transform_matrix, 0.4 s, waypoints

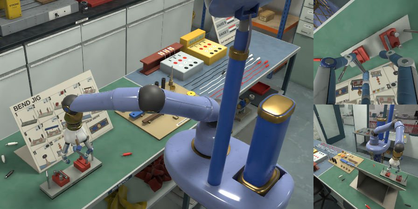R 443 384 106, 1 -1 -100, 87 50 0, 61, tips 0 -34 146, 39 22 146, -30 18 147. Base. Camera -541 1114 1218, 51 -64 -58, -75 -66 5
matrix: -0.499 0.866 0.006 0.443 0.866 0.499 -0.014 0.384 -0.015 -0.002 -1.000 0.106; gripper: 0.061; thumb: 0.000 -0.034 0.146; index: 0.039 0.022 0.146; middle: -0.030 0.018 0.147
base: 0.000 0.000 0.000

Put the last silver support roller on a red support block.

matrix: -0.500 0.866 0.011 0.445 0.866 0.500 -0.001 0.388 -0.007 0.009 -1.000 0.073; gripper: 0.046; thumb: 0.000 -0.026 0.144; middle: -0.022 0.008 0.144
